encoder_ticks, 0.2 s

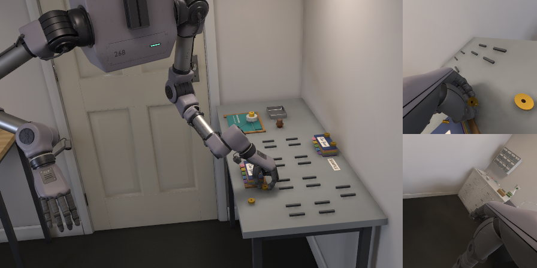R joints -49 58 135 5 -47 54, 304 -370 1028, 0 0 -100, 100 0 0, 96, tips 15 -12 123, 26 105 124, 5 106 125, -16 106 122, -40 102 103. L joints -24 -3 92 -41 -49 72, 293 326 817, 0 0 -100, -63 -78 0, 19, tips 15 -28 125, 22 -63 126, 5 -62 126, -11 -40 66, -27 -38 60. Torso joints 707. Base. Camera 1332 -520 1709, -78 45 -45, 53 84 -8
1493,2704,3580,2104,1513,2665,96,15,-12,123,26,105,124,5,106,125,-16,106,122,-40,102,103,1774,2016,3091,1584,1489,2864,19,15,-28,125,22,-63,126,5,-62,126,-11,-40,66,-27,-38,60,707,0,0,2048

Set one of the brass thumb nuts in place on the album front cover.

1494,2704,3580,2104,1513,2665,96,15,-12,123,26,105,124,5,106,125,-16,106,122,-40,102,103,1774,2017,3091,1584,1489,2865,2,17,-46,119,21,-55,123,5,-55,122,-11,-40,63,-27,-38,57,707,0,0,2048
